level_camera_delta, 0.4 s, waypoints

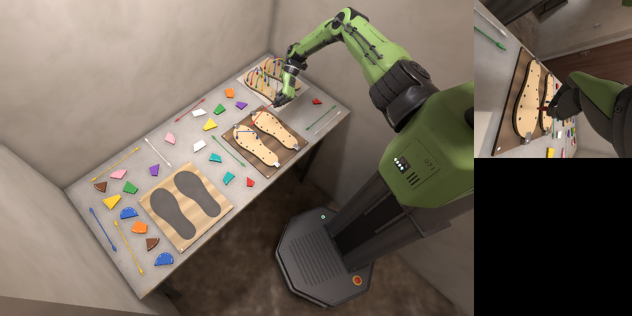R 174 985 822, -58 80 -15, 22 -2 -98, 0, tips 15 38 125, 16 53 126, 6 45 66, -10 42 59. Base. Camera 1105, 1 87 49, 100 -1 0

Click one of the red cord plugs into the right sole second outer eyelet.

R500510512487521519500t500511497i502489497m500500499r500500501 B500500500
